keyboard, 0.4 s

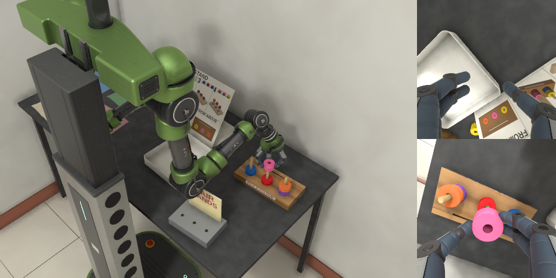R 242 1283 1210, 0 100 0, -98 0 20, 37, tips 0 -27 145, 12 27 146, -12 28 147. L -214 1269 1471, 0 100 0, -1 0 100, 50, tips 0 34 145, 12 -33 146, -12 -33 146. Base. Camera 2214, 0 69 73, 100 0 0

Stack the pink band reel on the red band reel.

R> f11 w1 x15 L> x1
